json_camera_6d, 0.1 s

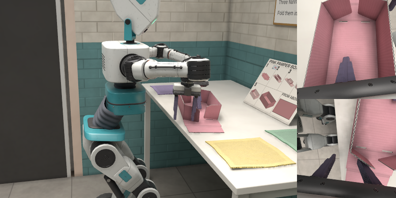R 174 91 1558, -7 96 26, 100 7 3, 75. L 282 45 1764, 9 98 -16, -98 5 -20, 0. Base. Camera 536, 1 -96 -27
{"right": {"position": [0.174, 0.091, 1.558], "rotation": [-0.013, -0.265, 0.964, 0.997, 0.065, 0.032], "gripper": 0.075}, "left": {"position": [0.282, 0.045, 1.764], "rotation": [0.190, -0.174, -0.966, -0.978, 0.054, -0.202], "gripper": 0.000}, "base": [0.000, 0.000, 0.000]}

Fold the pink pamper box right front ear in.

{"right": {"position": [0.187, 0.086, 1.581], "rotation": [-0.014, -0.268, 0.963, 1.000, 0.017, 0.019], "gripper": 0.075}, "left": {"position": [0.282, 0.052, 1.767], "rotation": [0.194, -0.166, -0.967, -0.978, 0.050, -0.204], "gripper": 0.001}, "base": [0.000, 0.000, 0.000]}
